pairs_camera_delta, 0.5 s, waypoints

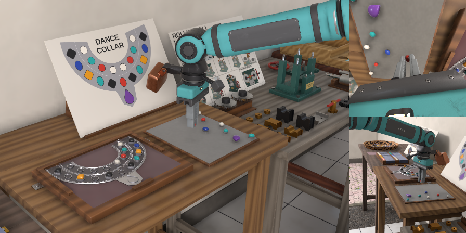R 51 15 1300, 0 90 43, -47 38 -80, 11. Camera 1450, 1 -90 -43

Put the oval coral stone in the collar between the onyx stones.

position x=-137 y=+49 z=-150 rotation rx=+0.2 ry=+12.4 rz=+6.0 grip=-11
